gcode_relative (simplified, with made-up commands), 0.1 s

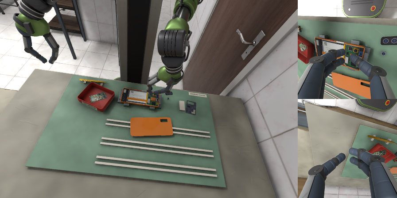R 383 -301 980, 25 8 -97, -32 95 0, 8, tips 0 -13 145, 12 12 147, -12 12 147. L 419 120 909, -1 -37 -93, 3 93 -37, 9, tips 0 14 146, 12 -12 146, -12 -13 146. Base. Camera 797 59 1388, -57 7 -82, -6 99 13

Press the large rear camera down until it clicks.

T2 G91 G1 X-1.0 Y0.1 Z-0.6 A0.0 B0.0 C0.0 S12.1
